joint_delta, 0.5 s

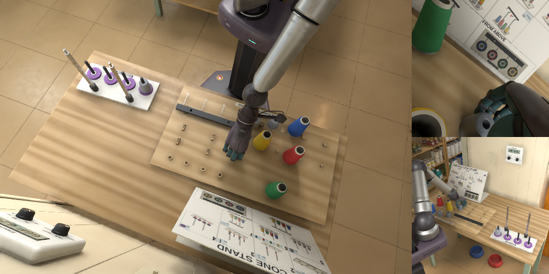R joints -65 51 -35 108 132 13 -100, 484 305 40, 0 0 -100, 93 36 0, 33, tips 15 23 124, 21 71 125, 4 71 125, -12 66 122, -28 68 110. Torso joints 755. Base. Camera 764 361 871, -27 -20 -94, -65 76 2

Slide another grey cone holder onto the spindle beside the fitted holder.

R513453507524468483503485t500512498i500492499m500495499r500500500l500500500 B500500500
